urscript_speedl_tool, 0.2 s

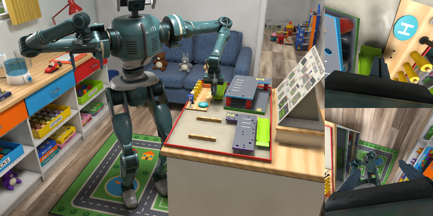R -353 453 1306, -1 100 0, -97 -1 -22, 110. L 275 736 1596, 6 99 16, -95 0 31, 3. Base. Camera 800, -1 46 89, 100 3 0

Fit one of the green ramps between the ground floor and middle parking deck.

speedl(in_tool([0.000, 0.000, 0.000, 0.00, 0.00, 0.00]), a=5) # right
rq_move(0) # right
speedl(in_tool([-0.030, 0.004, -0.168, 0.00, 0.00, 0.00]), a=5) # left
rq_move(254) # left
set_base([0.000, 0.000, 0.00])
